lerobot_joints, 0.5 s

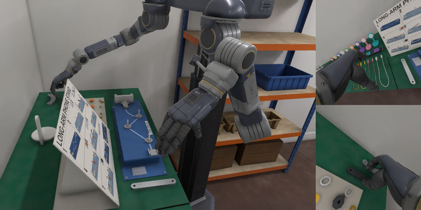R joints 83 62 -104 78 48 -37 26, 495 -462 50, 0 0 -100, 97 -24 0, 36, tips 15 21 124, 23 72 125, 6 72 125, -10 41 66, -21 39 59. L joints 95 40 -47 124 58 -106 -7, 337 397 279, 0 0 -100, -100 0 0, 96, tips 15 12 123, 21 -106 124, 4 -106 125, -13 -107 122, -28 -104 102. Torso joints 658. Base. Camera 627 754 613, -46 -75 -47, -87 49 6
{"right_j1.pos": 83.3, "right_j2.pos": 62.1, "right_j3.pos": -104.2, "right_j4.pos": 77.8, "right_j5.pos": 48.2, "right_j6.pos": -36.9, "right_j7.pos": 26.2, "right_grip.pos": 37, "right_thumb_x.pos": 15.4, "right_thumb_y.pos": 21.2, "right_thumb_z.pos": 124.4, "right_index_x.pos": 23.4, "right_index_y.pos": 71.8, "right_index_z.pos": 125.1, "right_middle_x.pos": 5.9, "right_middle_y.pos": 72.1, "right_middle_z.pos": 124.7, "right_ring_x.pos": -9.7, "right_ring_y.pos": 40.5, "right_ring_z.pos": 65.8, "right_little_x.pos": -21.2, "right_little_y.pos": 39.4, "right_little_z.pos": 59.5, "left_j1.pos": 94.7, "left_j2.pos": 40.3, "left_j3.pos": -46.6, "left_j4.pos": 123.8, "left_j5.pos": 57.8, "left_j6.pos": -106.0, "left_j7.pos": -7.4, "left_grip.pos": 100, "left_thumb_x.pos": 15.1, "left_thumb_y.pos": 12.0, "left_thumb_z.pos": 123.1, "left_index_x.pos": 21.1, "left_index_y.pos": -105.7, "left_index_z.pos": 124.2, "left_middle_x.pos": 4.0, "left_middle_y.pos": -106.2, "left_middle_z.pos": 125.3, "left_ring_x.pos": -12.5, "left_ring_y.pos": -106.9, "left_ring_z.pos": 121.5, "left_little_x.pos": -28.1, "left_little_y.pos": -104.4, "left_little_z.pos": 102.2, "t1.pos": 658.2, "forward.pos": 0.0, "left.pos": 0.0, "turn_left.pos": 0.0}

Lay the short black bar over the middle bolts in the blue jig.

{"right_j1.pos": 82.5, "right_j2.pos": 58.8, "right_j3.pos": -104.9, "right_j4.pos": 74.0, "right_j5.pos": 46.2, "right_j6.pos": -33.9, "right_j7.pos": 25.3, "right_grip.pos": 37, "right_thumb_x.pos": 15.5, "right_thumb_y.pos": 20.9, "right_thumb_z.pos": 124.5, "right_index_x.pos": 23.4, "right_index_y.pos": 72.0, "right_index_z.pos": 125.1, "right_middle_x.pos": 5.9, "right_middle_y.pos": 72.3, "right_middle_z.pos": 124.8, "right_ring_x.pos": -9.8, "right_ring_y.pos": 40.5, "right_ring_z.pos": 65.8, "right_little_x.pos": -21.0, "right_little_y.pos": 39.4, "right_little_z.pos": 59.6, "left_j1.pos": 94.7, "left_j2.pos": 40.3, "left_j3.pos": -46.6, "left_j4.pos": 123.8, "left_j5.pos": 57.8, "left_j6.pos": -106.0, "left_j7.pos": -7.4, "left_grip.pos": 100, "left_thumb_x.pos": 15.1, "left_thumb_y.pos": 12.0, "left_thumb_z.pos": 123.1, "left_index_x.pos": 21.1, "left_index_y.pos": -105.7, "left_index_z.pos": 124.2, "left_middle_x.pos": 4.0, "left_middle_y.pos": -106.2, "left_middle_z.pos": 125.3, "left_ring_x.pos": -12.5, "left_ring_y.pos": -106.9, "left_ring_z.pos": 121.5, "left_little_x.pos": -28.1, "left_little_y.pos": -104.4, "left_little_z.pos": 102.2, "t1.pos": 658.3, "forward.pos": -0.1, "left.pos": 0.2, "turn_left.pos": 0.0}
